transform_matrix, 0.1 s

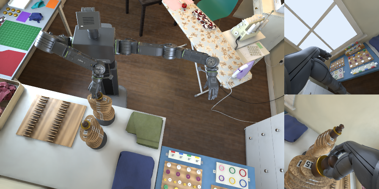R 407 43 495, 0 1 -100, 92 -38 -1, 31, tips 11 17 104, 20 60 105, 5 60 105, -8 35 48, -18 34 43. L 398 757 560, 30 3 -95, -95 -9 -30, 81, tips 13 10 103, 18 -89 104, 3 -90 105, -11 -90 102, -24 -88 86. Base. Camera 896 248 1569, -42 7 -90, 0 100 8
right matrix: 0.380 0.925 -0.002 0.407 0.925 -0.380 0.013 0.043 0.011 -0.006 -1.000 0.495; gripper: 0.031; thumb: 0.011 0.017 0.104; index: 0.020 0.060 0.105; middle: 0.005 0.060 0.105; ring: -0.008 0.035 0.048; little: -0.018 0.034 0.043
left matrix: 0.090 -0.949 0.302 0.398 -0.996 -0.086 0.026 0.757 0.001 -0.304 -0.953 0.560; gripper: 0.081; thumb: 0.013 0.010 0.103; index: 0.018 -0.089 0.104; middle: 0.003 -0.090 0.105; ring: -0.011 -0.090 0.102; little: -0.024 -0.088 0.086
base: 0.000 0.000 0.000

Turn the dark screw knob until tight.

right matrix: 0.754 0.657 -0.001 0.408 0.657 -0.754 0.003 0.044 0.002 -0.003 -1.000 0.497; gripper: 0.016; thumb: 0.015 0.036 0.100; index: 0.019 0.053 0.103; middle: 0.005 0.053 0.102; ring: -0.009 0.036 0.047; little: -0.018 0.035 0.042
left matrix: 0.089 -0.949 0.301 0.400 -0.996 -0.085 0.026 0.757 0.001 -0.303 -0.953 0.560
